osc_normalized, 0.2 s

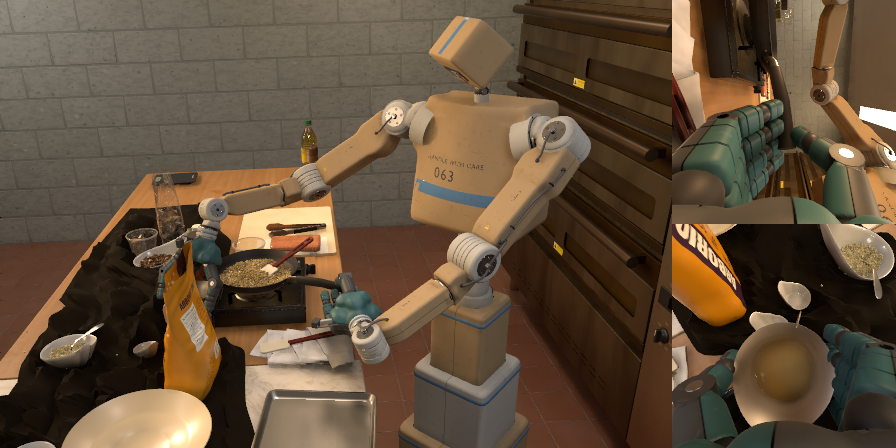R 631 -572 107, 53 12 -84, 22 -98 -1, 113, tips 0 -73 180, 43 66 183, 14 66 183, -14 66 183, -43 65 183. L 402 -185 166, -55 -83 0, -1 1 100, 8, tips 0 23 179, 43 -11 183, 14 -11 183, -14 -12 183, -43 -11 183. Camera 1466 777 953, -68 -62 -38, -67 75 -3

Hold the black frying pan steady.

[0.000, 0.000, 0.000, 0.000, 0.000, 0.000, -0.26, 0.000, 0.000, 0.000, 0.000, 0.000, 0.000, 0.000, 0.000, 0.000, 0.000, 0.000, 0.000, 0.000, 0.000, 0.000, 0.000, 0.000, 0.000, 0.000, 0.000, 0.000, 1.00, 0.000, 0.000, 0.000, 0.000, 0.000, 0.000, 0.000, 0.000, 0.000, 0.000, 0.000, 0.000, 0.000, 0.000, 0.000]
